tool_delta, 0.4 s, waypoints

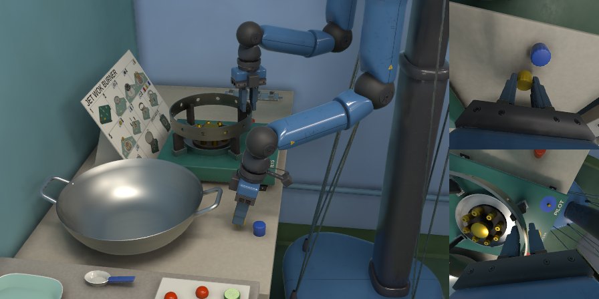R 58 706 1523, -2 100 -1, 95 2 32, 21. L 22 829 1131, -24 97 4, -16 0 -99, 30. Base. Camera 866, -1 49 87, 100 2 0

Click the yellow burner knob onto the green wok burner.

R557524462502500500523 L494435452500500500470 B500500500
